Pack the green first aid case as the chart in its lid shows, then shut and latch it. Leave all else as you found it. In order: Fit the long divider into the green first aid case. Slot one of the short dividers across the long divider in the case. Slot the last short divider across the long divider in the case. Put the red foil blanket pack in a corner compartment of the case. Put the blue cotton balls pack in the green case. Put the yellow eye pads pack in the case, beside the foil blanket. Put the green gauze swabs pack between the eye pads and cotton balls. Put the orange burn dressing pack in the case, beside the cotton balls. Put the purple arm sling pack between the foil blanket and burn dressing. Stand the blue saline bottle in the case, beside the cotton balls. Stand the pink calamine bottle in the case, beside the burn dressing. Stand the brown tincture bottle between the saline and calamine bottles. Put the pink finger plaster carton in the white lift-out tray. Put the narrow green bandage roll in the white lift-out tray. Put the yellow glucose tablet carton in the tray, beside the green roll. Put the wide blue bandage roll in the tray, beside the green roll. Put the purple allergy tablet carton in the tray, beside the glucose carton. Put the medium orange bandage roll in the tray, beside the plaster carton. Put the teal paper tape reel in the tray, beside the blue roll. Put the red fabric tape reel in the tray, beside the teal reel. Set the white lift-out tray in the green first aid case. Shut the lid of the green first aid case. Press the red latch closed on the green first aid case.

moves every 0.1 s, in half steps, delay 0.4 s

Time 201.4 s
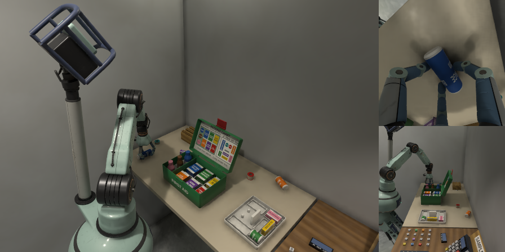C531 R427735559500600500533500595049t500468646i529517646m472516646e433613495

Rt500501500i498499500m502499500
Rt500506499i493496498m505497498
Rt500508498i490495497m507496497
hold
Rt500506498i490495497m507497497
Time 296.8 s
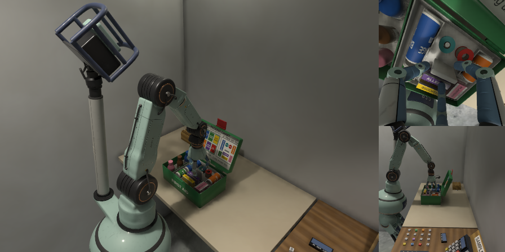C531 R507711495502600500569499428055t500465646i531518646m469517647e470582451

R498426499
R500426500
R500442500
R500464500
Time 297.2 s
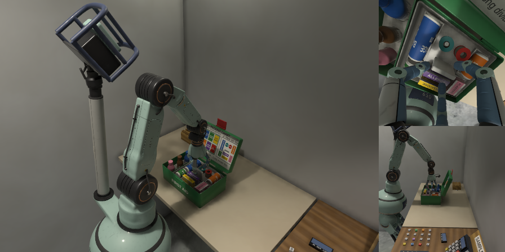C531 R507706495502600500569499428056t500465646i531518646m469518647e468581449

hold
hold
R502500501
hold
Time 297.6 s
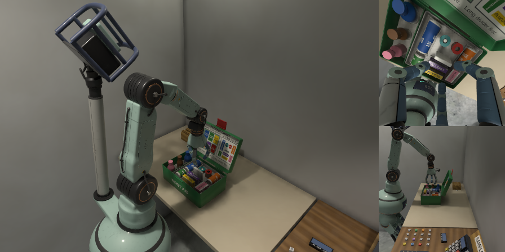C531 R507691495502600501569499428056t500465646i531518646m469518647e461577440

B500499501
B499496504
R500500500 B498491508
B498485512
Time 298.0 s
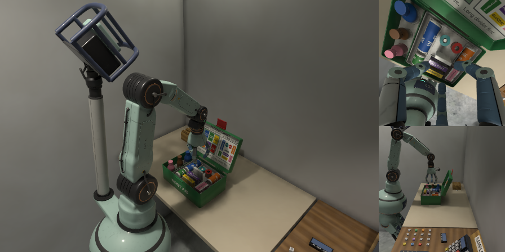C531 R507690495502600500569499428056t500465646i531518646m469518647e461577439

B497481516
B497477520
B496473523
B496470525
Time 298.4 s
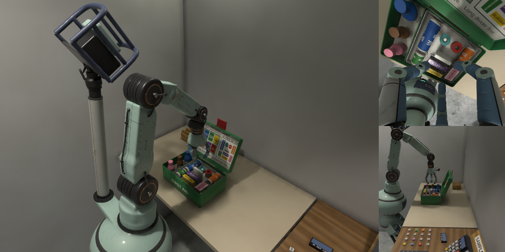C531 R507690493502600500571499429056t500465646i531518646m469518647e462577437

B495467527
B495465529
B495464531
B495464531
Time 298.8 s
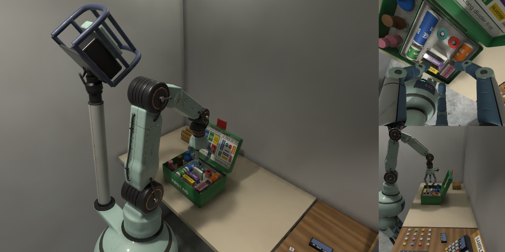C531 R510690487502600501575499434056t500465646i531518646m469518647e469577428

B495463531
B495464530
B496465530
B496468528
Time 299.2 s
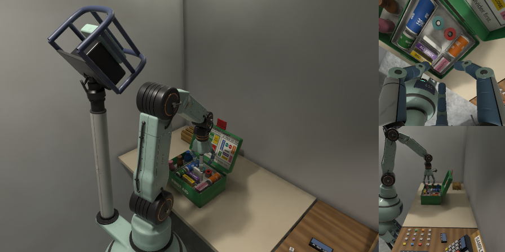C531 R513690480502600501580499441056t500465646i531518646m469518647e476577419

B496471525
B496474522
B496477519
B497481516
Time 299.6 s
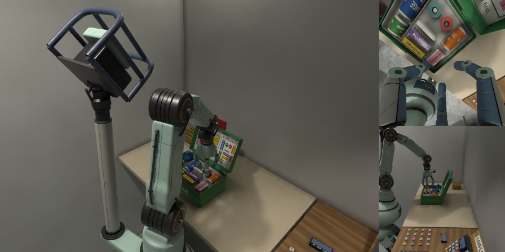C531 R518690472502600501586499449056t500465646i531518646m469518647e488577406

B498486512
B499491508
hold
hold
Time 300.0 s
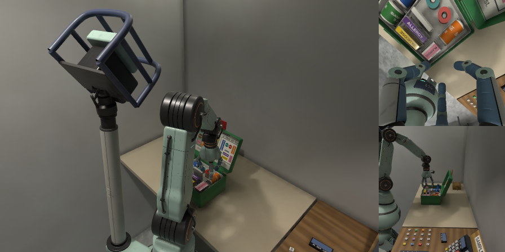C531 R521690467502600501589499455056t500465646i531518646m469518647e496577400

hold
hold
hold
hold
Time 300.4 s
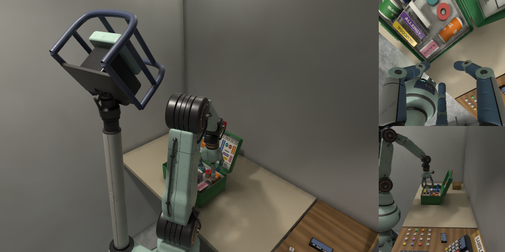C531 R522690466502600501590499456056t500465646i531518646m469518647e498577399

hold
R497476502500496500500t500497500i502501500m498501499
R494450506500490500500t500485500i512507500m488507499
R492424510500482500500t500481500i516510500m484509500
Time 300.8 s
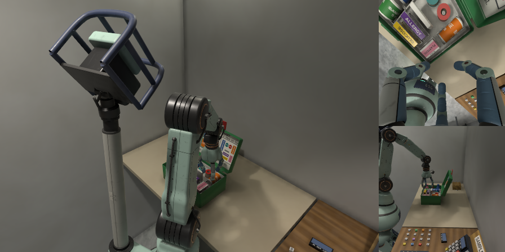C531 R522690467502600501590499456056t500465646i531518646m469518647e497577399

R489402513500478500500i514508500
R490390518498476501500
R493386523498474501500
R511392538498470501500
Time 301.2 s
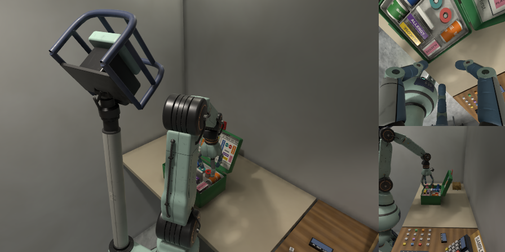C531 R521683467502600501592499461070t500456647i537521647m463521646e496577396

R532406553498466501500
R557432570498466501500
R575462581498468501500
R584486584500472500500
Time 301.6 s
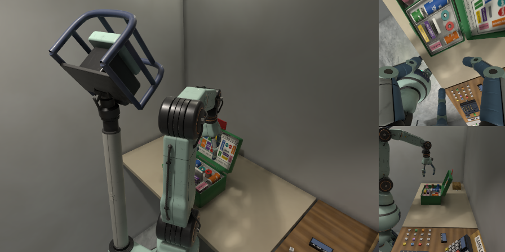C531 R520656473502600501598499482093t500445646i547527646m453527647e495576391

R590498586500474500500
R593502586500474500500
R593504586500474500500
R591506587502472499500
